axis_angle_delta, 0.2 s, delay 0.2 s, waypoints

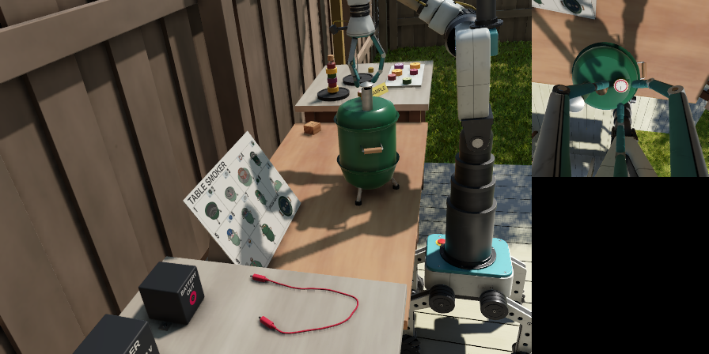R 354 63 1108, 0 0 -100, -38 -93 0, 51, tips 0 -32 200, 27 16 199, -27 16 199. Base. Camera 124 1516 1578, 35 -81 -47, -94 -32 -14

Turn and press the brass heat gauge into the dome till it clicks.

position: 0.0 0.0 -1.5; rotation: 0.51 0.65 0.57 0.1; gripper: 3.8; thumb: 0.0 0.7 -0.2; index: -0.8 -0.5 -0.2; middle: 0.8 -0.5 -0.2
base: 0.0 0.1 0.0
